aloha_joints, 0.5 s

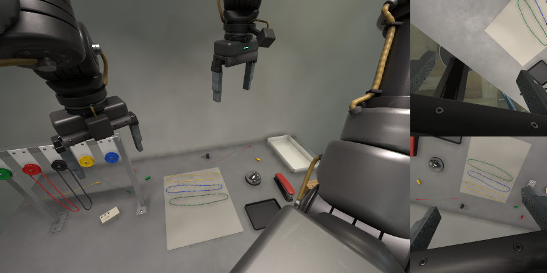R joints -10 143 29 107 -80 53 131, 396 -408 569, 0 0 -100, 0 100 0, 110. L joints 145 -15 -120 83 -46 57 -163, 450 -86 488, 0 0 -100, 0 -100 0, 110. Torso joints 834. Base. Camera 116 -57 745, 60 -53 -60, -67 -75 0
[2.522, -0.262, -2.101, 1.457, -0.799, 0.989, -2.841, 1.00, -0.168, 2.503, 0.501, 1.867, -1.403, 0.922, 2.281, 1.00, 0.834, 0.000, 0.000, 0.000]

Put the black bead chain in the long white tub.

[2.524, -0.265, -2.099, 1.456, -0.800, 0.990, -2.839, 1.00, -0.163, 2.498, 0.499, 1.871, -1.405, 0.920, 2.279, 1.00, 0.834, 0.008, 0.001, 0.133]
